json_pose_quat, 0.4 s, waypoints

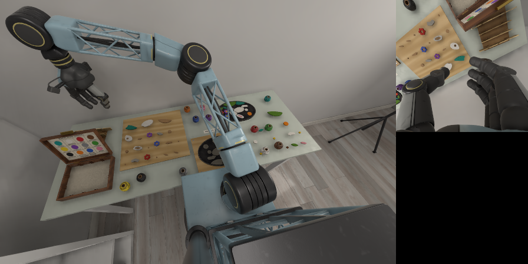R 534 547 287, 0 1 -100, 53 85 1, 42, tips 0 -41 176, 30 24 178, 0 24 178, -30 24 178. Base. Head -12 57. Camera 8 189 719, 53 -11 -84, -20 -98 0
{"arm": {"position": [0.534, 0.547, 0.287], "rotation": [0.003, -0.274, -0.962, -0.004], "gripper": 0.042, "thumb": [0.000, -0.041, 0.176], "index": [0.030, 0.024, 0.178], "middle": [0.000, 0.024, 0.178], "ring": [-0.030, 0.024, 0.178]}, "base": [0.000, 0.000, 0.000], "head": [-0.204, 0.998]}

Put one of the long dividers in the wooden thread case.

{"arm": {"position": [0.543, 0.577, 0.254], "rotation": [0.000, -0.368, -0.930, -0.010], "gripper": 0.017, "thumb": [0.000, -0.022, 0.176], "index": [0.030, 0.017, 0.178], "middle": [0.000, 0.017, 0.178], "ring": [-0.030, 0.017, 0.178]}}
